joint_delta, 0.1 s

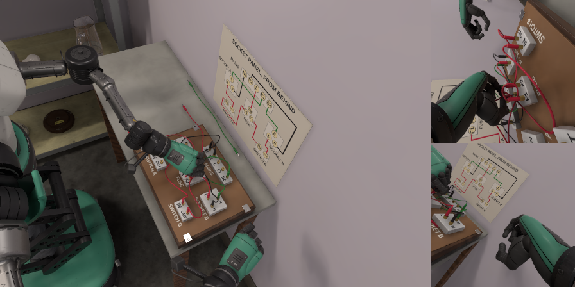R joints 143 98 -127 87 144 -39 -65, 568 -502 115, 52 24 -82, 74 34 58, 5, tips 18 32 106, 18 61 107, 7 44 74, -10 40 66, -22 39 60. L joints 101 -3 -89 83 34 -57 13, 575 -233 81, 69 11 -71, -25 96 -10, 0, tips 17 -37 106, 19 -54 107, 7 -45 63, -10 -43 56, -22 -41 51. Torso joints 152. Base. Camera 312 -644 900, 35 46 -82, 87 -48 10

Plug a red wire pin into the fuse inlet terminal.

R500500500500500500500501t500500500i500500500m500500500r500500500l500500500 L488514517512517515507500t501496498i501506497m500500500r500500500l500500500 B500500500
